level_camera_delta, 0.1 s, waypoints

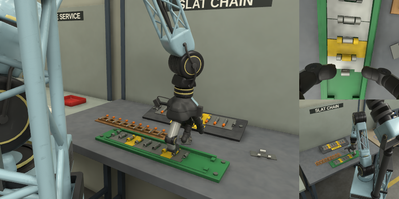R 109 346 695, 0 100 6, 52 -5 85, 43, tips 0 -34 157, 30 123 158, 0 32 160, -30 123 158. Camera 394, 1 26 96, 100 -2 0

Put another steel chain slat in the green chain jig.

R562484502501464499499t500499500i500501499m500500500r500502499
